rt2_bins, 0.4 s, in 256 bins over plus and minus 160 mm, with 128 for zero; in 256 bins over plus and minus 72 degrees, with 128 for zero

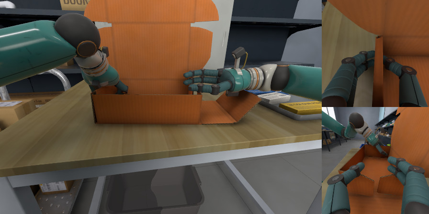R 567 -134 88, 9 99 -6, 99 -8 12, 53, tips 0 -34 145, 12 36 147, -12 37 147. L 657 102 36, 74 -2 -68, -11 -99 -9, 7, tips 0 18 144, 12 -7 145, -12 -6 145. Base. Head -6 22. Camera 180 -9 176, 92 -10 -37, -10 -99 0

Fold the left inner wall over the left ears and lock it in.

0 128 128 128 128 128 128 141 128 128 128 128 128 128 128 128 128 128 128 120 130 127 128 255 128 128 128 128 127 128 128 125 130 128 128 128 128 128
